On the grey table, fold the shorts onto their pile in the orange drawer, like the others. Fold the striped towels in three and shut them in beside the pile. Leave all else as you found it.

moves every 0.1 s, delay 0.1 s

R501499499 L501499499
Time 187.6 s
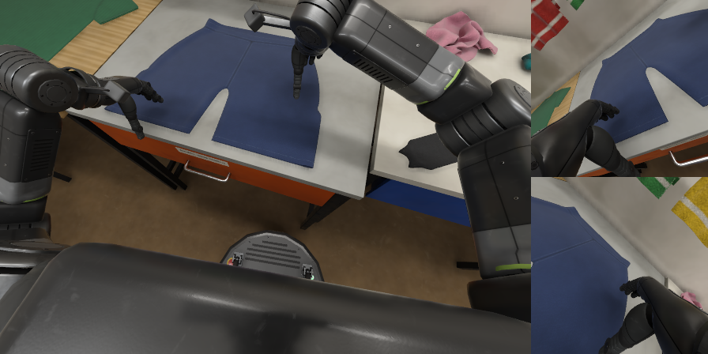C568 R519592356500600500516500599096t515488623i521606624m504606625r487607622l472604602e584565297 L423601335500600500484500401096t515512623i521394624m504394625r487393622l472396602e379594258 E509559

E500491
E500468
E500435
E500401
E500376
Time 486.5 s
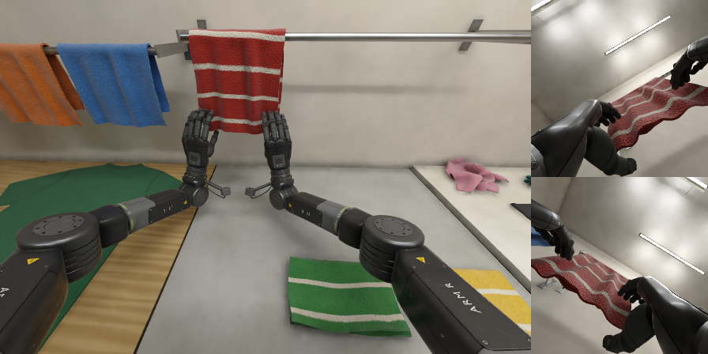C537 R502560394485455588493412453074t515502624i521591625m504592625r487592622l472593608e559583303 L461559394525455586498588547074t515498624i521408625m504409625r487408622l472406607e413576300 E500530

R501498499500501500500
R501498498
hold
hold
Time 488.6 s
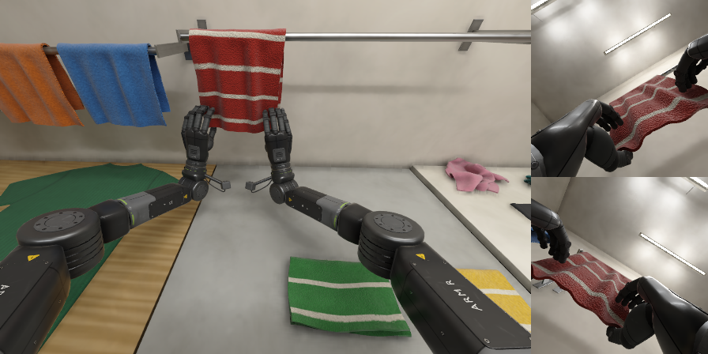C537 R502556395485455588493412454042t515517624i521573625m504575625r487577622l473588609e558581304 L460555396524455586498588547043t515483624i520426625m504425625r488422622l472426609e414575301 E500530

R501498496t500504500i500496500m500495500r500494500 L501498496t500496500i500504500m500505500r500505500l500505500
R501498496t500504500i500496500m500495500r500494500 L501498496t500496500i500504500m500505500r500506500l500505500
R501498496i500496500m500495500r500494500 L501497496t500496500i500504500m500505500r500506500l500505500
R501497496t500503500i500496500m500495500r500494500 L500497497t500496500i500504500m500505500r500506500l500505500
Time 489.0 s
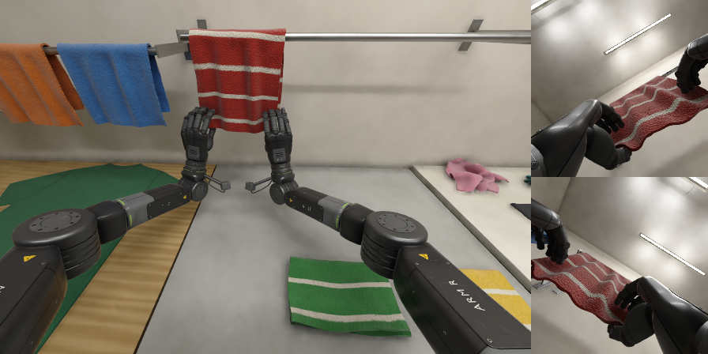C537 R502556394485455588492412454032t515522624i521568625m504569625r487569622l472590609e559581304 L461555395524455586498588547032t515478624i521431625m504431625r488429622l472432609e413574300 E500530

Rt500503500i500496500m500495500r500494500 L500498497t500496500i500505500m500505500r500506500l500506500
R501499498t500504500i500496500m500495500r500494500 Lt500495500i500505500m500505500r500506500l500506500
R501501499t500504500i500496500m500495500r500494500 L501501499t500495500i500505500m500505500r500506500l500506500
R501502500t500504500i500496500m500495500r500494500 L501502500t500495500i500505500m500505500r500506500l500506500
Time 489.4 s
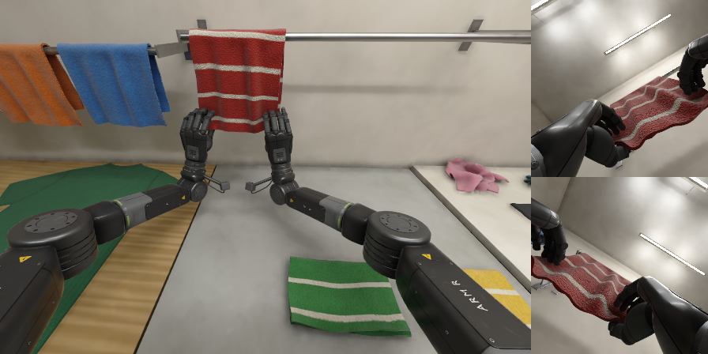C537 R502556393485455588493412454023t515525624i521563625m504563625r488562622l472590609e560581304 L460554394524455586498588547021t515474624i521437625m504437625r488437622l472439609e412574300 E500530

R501502500t500504500i500495500m500495500r500494500 L501502500t500495500i500505500m500505500r500506500l500506500
R501502500t500504500i500495500m500495500r500494500 L501501500t500495500i500505500m500505500r500506500l500506500
R501501500t500504500i500495500m500495500r500494500 L501501500t500495500i500505500m500505500r500506500l501506500
R501501500t500504500i500495500m500495500r500494499 L501501500t499495500i500505500m500506500r500506500
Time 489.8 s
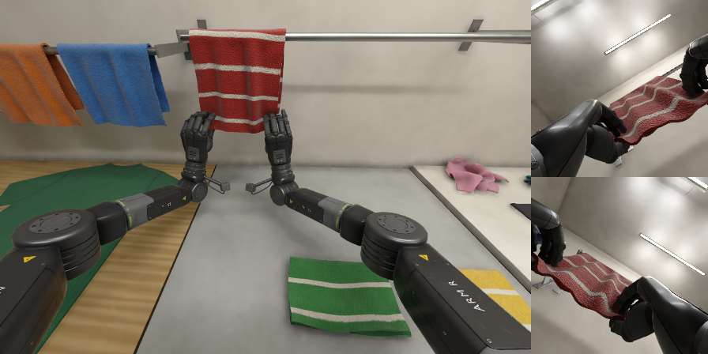C537 R503557394485455588492412453012t515530624i521558625m504557625r488555622l472590609e559582304 L460555394524455586498588547009t516467624i521443625m504444626r488444622l472447610e413575300 E500530

R501501500t500504500i500495500m500495500r500494499 L501502500t499495500i500506500m500506500r500506499
Rt500504500i500495500m500495500 L501501500t500494500i500506499m500506500r500505499
R501499499t500504500i500494499m500495500r500498500 Lt500494499i500506498m500505499
Rt500505500 Lt500493499
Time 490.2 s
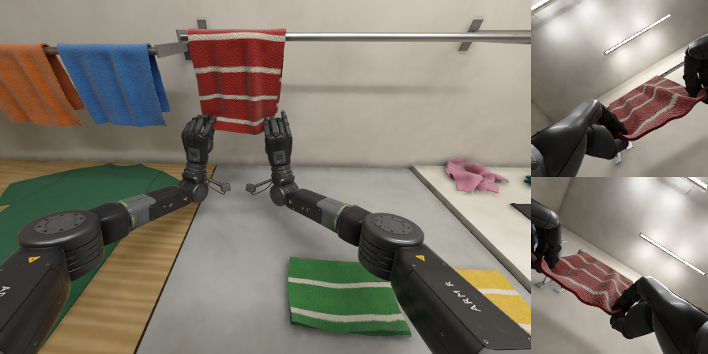C537 R502558394485455588493412453002t515534625i521552626m504551626r488547621l472590609e558582304 L460557395524455586498588547000t515464625i522448626m504450626r487451621l473451610e414576301 E500530

Rt500507499i500495498m500497499 Lt502481493i498510496m500506496
Rt501510497i499495498m500496498 Lt504467485i497518492m501510494
Rt502525490i498486494m501491495l501499500 Lt506458476i497524488m502513493
Rt504537481i497479490m502487493 Li497524488m502512493
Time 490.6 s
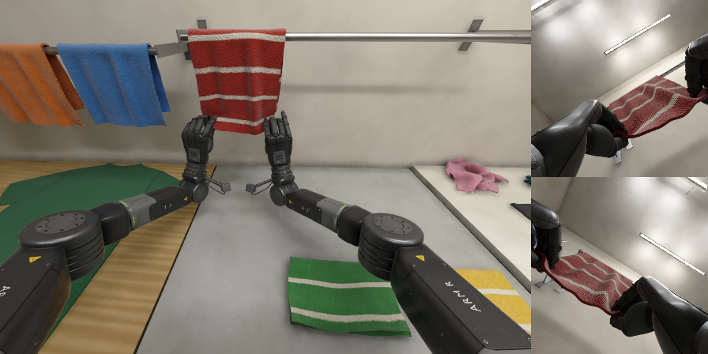C537 R503558394485455588493412453000t515535625i521551626m503549627r488547621l472590609e558582304 L460557395524455586498588547000t515462625i521449626m503451626r488453621l473451610e414576301 E500530

Rt506541477i498476488m502486492l500498501
Rl500497501
Ri497477488 Lt506460477i497524488
Rl500499500 Lm501512493
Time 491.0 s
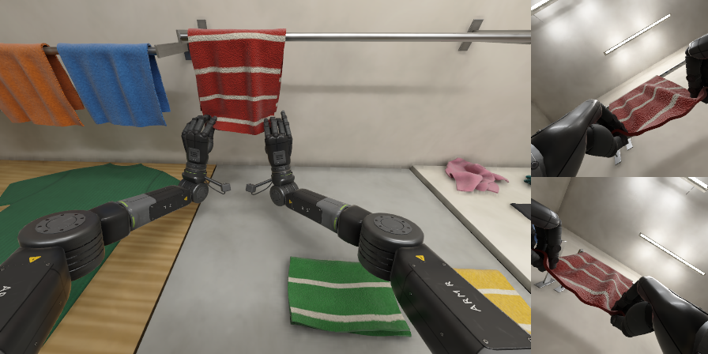C537 R503558394485455588493412453000t515536625i521549625m503549626r488547621l472588610e558582304 L460557395524455586498588547000t515460624i522449626m504452625r488453621l473451610e414576301 E500530

hold
hold
R501498498l500499500 L501498498
hold
hold
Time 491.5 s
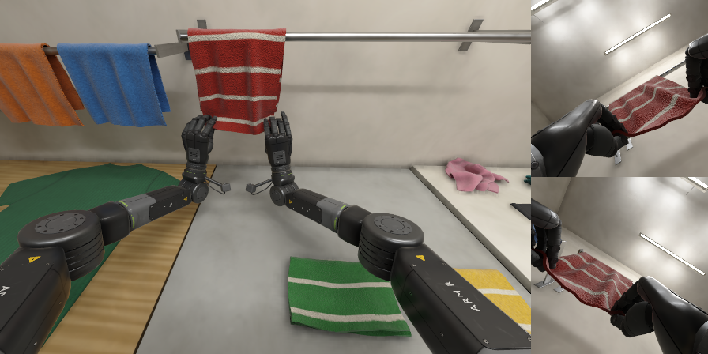C537 R503558394485455588493412453000t515536625i522549625m504549626r488547621l472586610e558582304 L460557395524455586498588547000t515460625i521449626m505452626r488453621l473451610e414576301 E500530

R501498498
hold
Rt505541478
B496500500
B484501500
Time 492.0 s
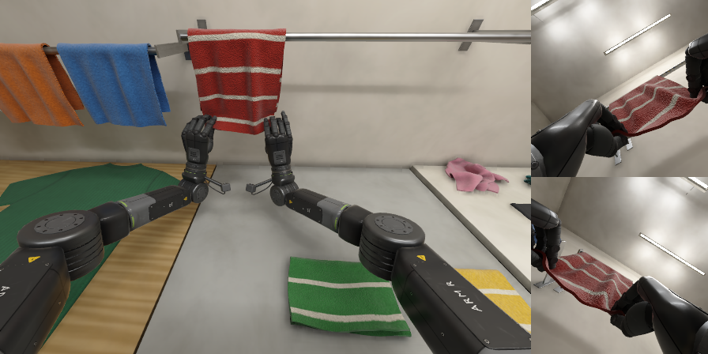C537 R503558394485455588493412454000t515536625i522549625m504549626r488547621l472585610e558582304 L460556395524455586498588547000t515460625i521449626m505452626r488453621l473451610e414576300 E500530

B469502500
B455503500
B448503500
B447503499
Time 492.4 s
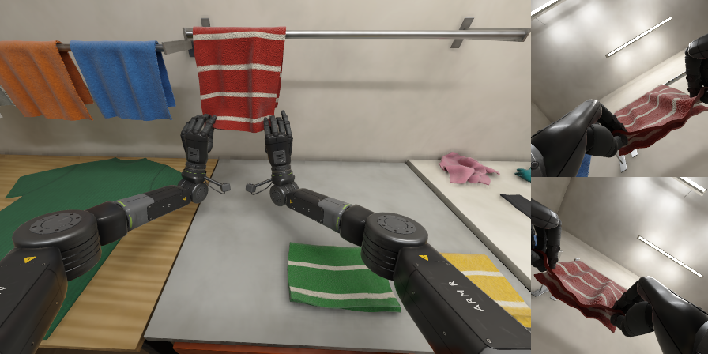C537 R503558393485455588493412453000t515536625i522549625m504549626r488547621l472585610e559582306 L460556394524455586498588547000t515460625i521449626m505452626r488453621l473451610e413575302 E500530

B454503499
B465503500
B482501500
hold
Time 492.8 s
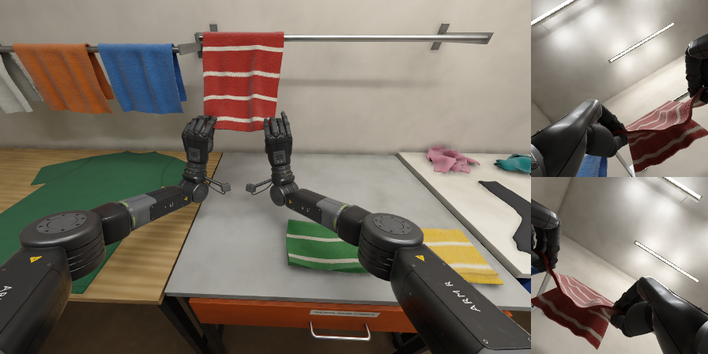C537 R503557395485454588493412453000t515536625i522549625m504549626r488547621l472585610e558582307 L460556396524455586498588547000t515460625i521449626m505452626r488453621l473451610e415576304 E500530

hold
hold
hold
hold
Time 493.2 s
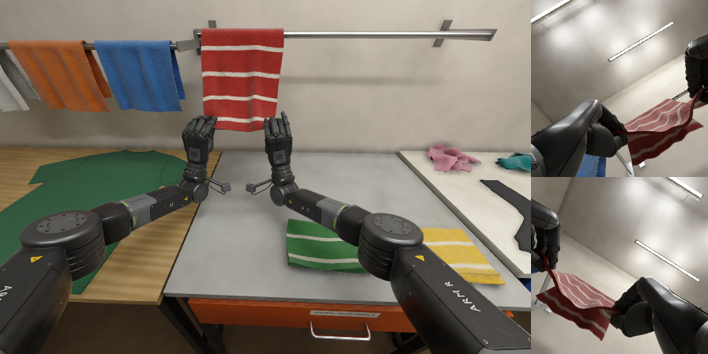C537 R503559394485455588493412454000t515536625i522549625m504549626r488547621l472585610e558582303 L460557395524455586497589546000t515460625i521449626m505452626r488453621l473451610e415576300 E500530

hold
hold
hold
hold
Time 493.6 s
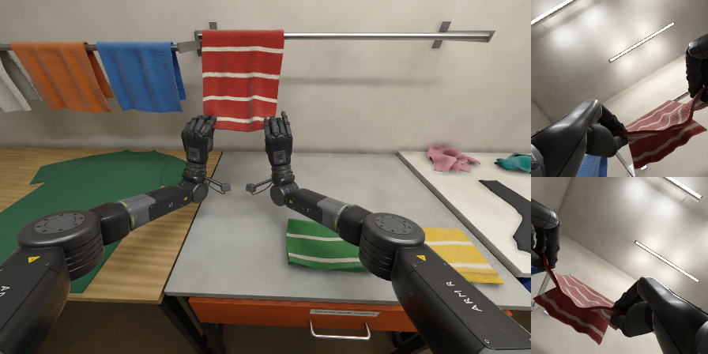C537 R503558394485455588493412453000t515536625i522549625m504549626r488547621l472585610e558582304 L460556395524455586498588547000t515460625i521449626m505452626r488453621l473451610e414576301 E500530

hold
hold
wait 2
R501488490496500500500 L500488491496500500500
R501476481492500501500 L499477482492500500500
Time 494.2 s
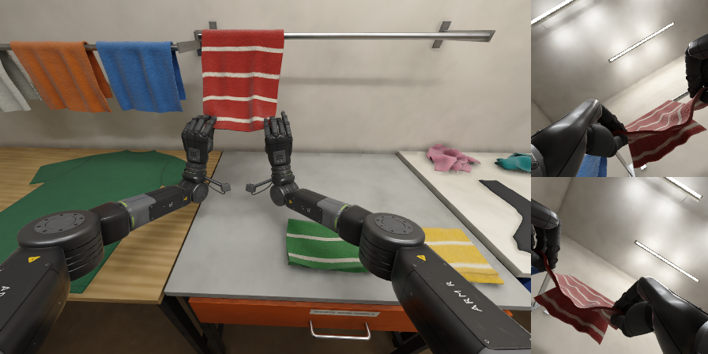C537 R503558394485455588493412453000t515536625i522549625m504549626r488547621l472585610e558582304 L460556395524455586498588547000t515460625i521449626m505452626r488453621l473451610e414576301 E500530

R502466474490500501500 L498468475490500501500
R500466473489499500500 L500468474489500501500
R500465474489499500500 L499467476489500501500
R500465475489499500500e524486497 L500467477489501501500e472478481
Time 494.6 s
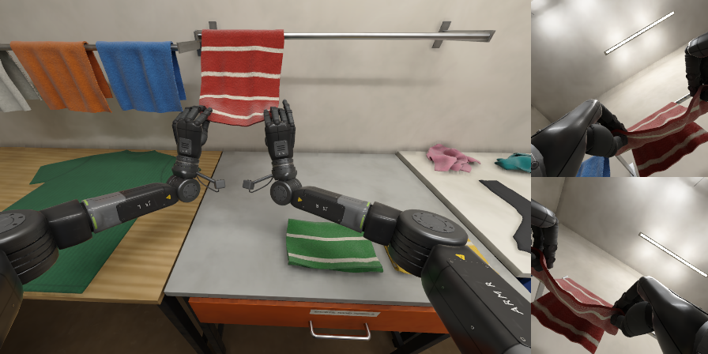C537 R503547386486467593493406466000t515536625i522549625m504549626r488547621l472585610e574578303 L460546387524467591497594535000t515460625i521449626m505452626r488453621l473451610e398568294 E500530

R500465476489499501500e519484498 L500466478489501501500e475477481
R500464477489499501500e514483498 L500465478489500501500e479478482
R500465478489500500500e511483499 L499465479489500501500e482479482
R501463479489500500500e508479500 L499464480489500500500e485478483
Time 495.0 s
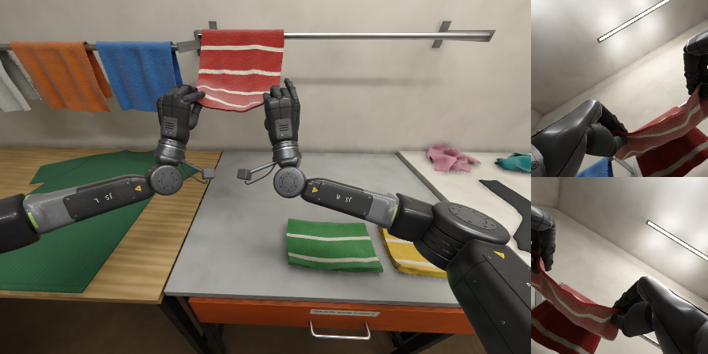C537 R502534377485483597494402482000t515536625i522549625m504549626r488547621l472585610e583572301 L459533379524483595496598519000t515460624i521449626m505452626r488453621l473451610e388559286 E500530

R501464481489500500500e505477501 L500465482489500500500e488478485
R501462482490500501500t506541477e503474501 L500463482490500501500e490477486
R501463482490500501500e501473501 L500464483491500501500e492476486
R501463482491500501500e499472501 L500462483491500500500e494474486
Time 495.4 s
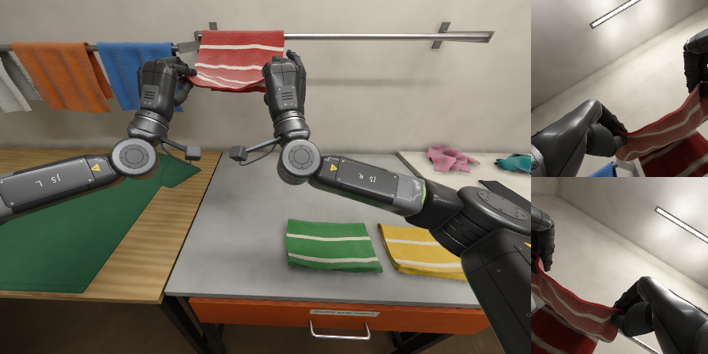C537 R502520369485498599495400497000t515536625i521549625m504549626r488547621l472585610e586563302 L459520371524498597495600503000t515460624i521449626m505451626r488453621l473451610e382550279 E500530

R501462483491500500500e498469500 L500462483490500500500e496473486
R501462484491500500500e497468499 L500462483490500501500e497472486
R501460483490500500500e495466498 L500461484491500501500e498470485
R501462484490499501500e494467497 L500462485491500500500e501470486
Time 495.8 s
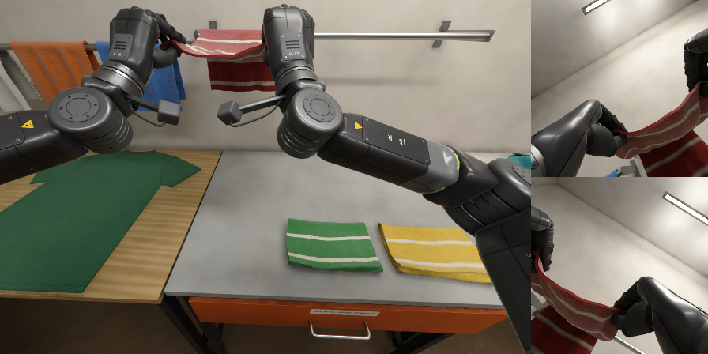C537 R502504362485511598495401510000t515536625i521549625m504549626r488547621l472585610e585550302 L458505365524511596494599490000t515459624i521449626m505451626r488453621l473451610e380538273 E500530

R501462485491500501500e493467496 L500462485490500500500e503470486
R501461486491500501500 L500461486490500500500e505469485
R501460486491500500500 L501460486491500501500e507467484
R501461486491500500500 L501460487491500501500e510467484
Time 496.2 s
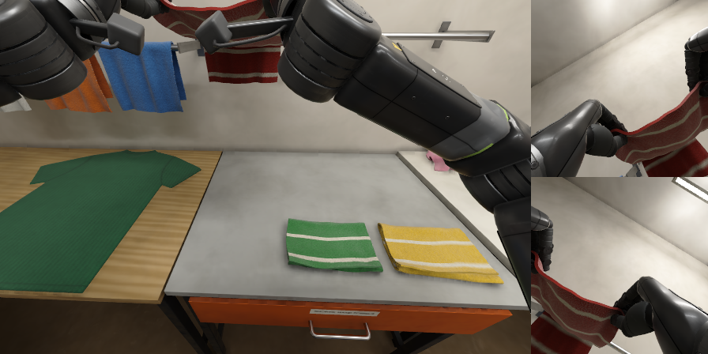C537 R502489357485524596496403524000t515536625i521549625m504549626r488547621l472585610e582536300 L458489359524524594494597476000t515459624i521449626m505451626r488453621l473451610e381526267 E500530

R502459487491500501500 L501459487490500500500
R502459488491500501500 L501459488490500500500
R502458489491500500500 L500457489491500500500e515476495
R501459490491500500500 L500458490491500500500e517482504
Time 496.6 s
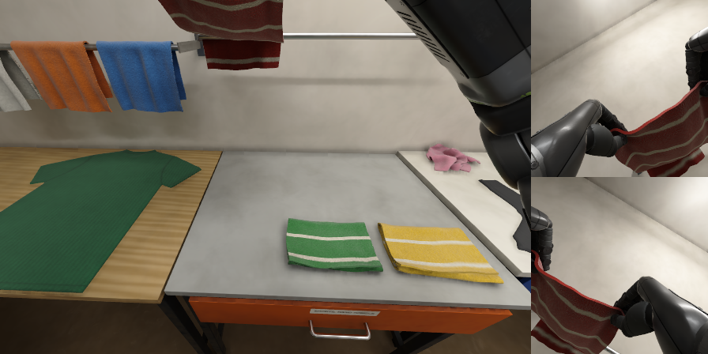C537 R502473352485537592497407537000t515536625i521549625m504548626r488547621l472585610e576522296 L457473354524537590493593464000t516459624i522448626m505451626r488453621l473451610e386512261 E500530

R501470493493500501500 L501470492493500500500e513489506
R502487496 L502487495
R502497499500500500500 L502497499
hold
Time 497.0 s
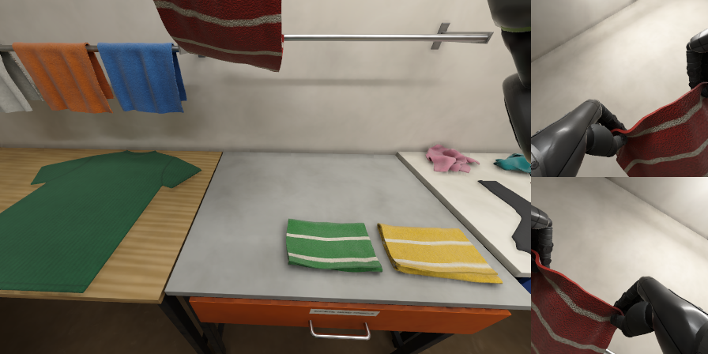C537 R502462350485546588497411546000t515536625i521549625m504548626r488547621l472585610e571513293 L457462352524545586493589455000t516459624i522448626m505451626r488453621l473451610e391508263 E500530

hold
hold
hold
R502499498
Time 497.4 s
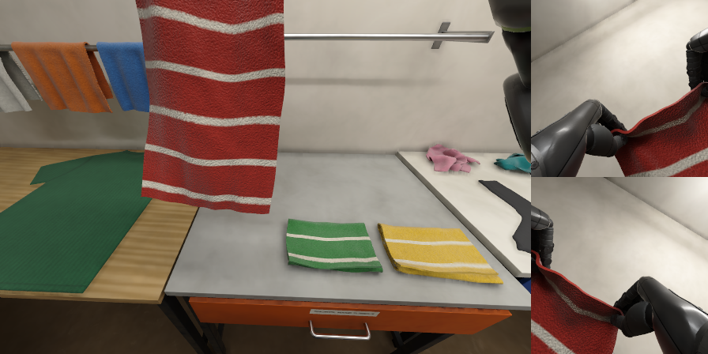C537 R502462350485545588497411545000t515536625i521549625m504548626r488547621l472585610e571513293 L457462352524545586493589455000t516459624i522448626m505451626r488453621l473451610e391507262 E500530

hold
hold
hold
hold
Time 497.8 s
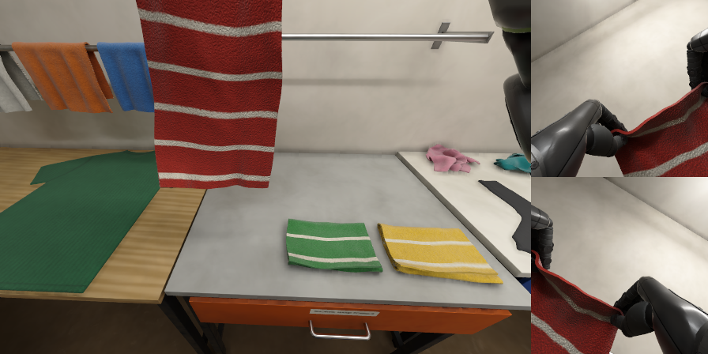C537 R502462350485545588497411545000t515536625i521549625m504548626r488547621l472585610e571514293 L457462352524545586493589455000t516459624i522448626m505451626r488453621l473451610e391508262 E500530

hold
hold
hold
hold
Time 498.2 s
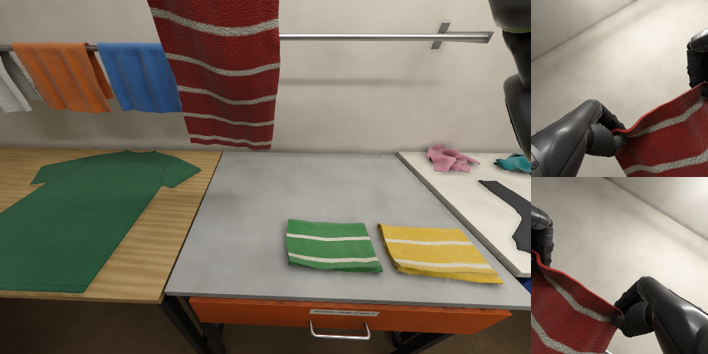C537 R502462350485545588497411545000t515536625i521549625m504548626r488547621l472585610e571514293 L457462352524545586493589455000t516459624i522448626m505451626r488453621l473451610e391507262 E500530

hold
hold
hold
hold
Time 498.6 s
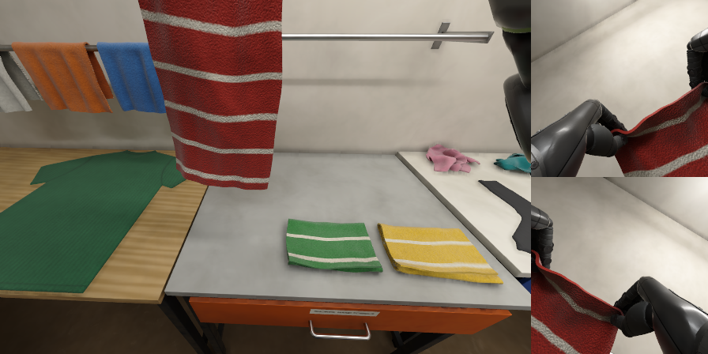C537 R502462350485545588497411545000t515536625i521549625m504548626r488547621l472585610e571514293 L457462352524545586493589455000t516459624i522448626m505451626r488453621l473451610e391507262 E500530

hold
hold
hold
hold
